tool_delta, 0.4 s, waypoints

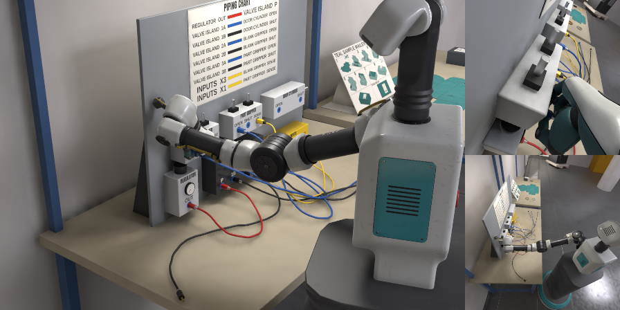R -116 758 1705, -17 98 14, 65 0 76, 0, tips 16 37 104, 18 59 108, 6 46 62, -10 44 56, -22 42 51. Base. Camera 963, 0 40 92, 100 1 0

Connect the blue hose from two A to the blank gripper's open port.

R500497498500500499500t505520486i505476482m500500500r500500499l500500500 B500500500
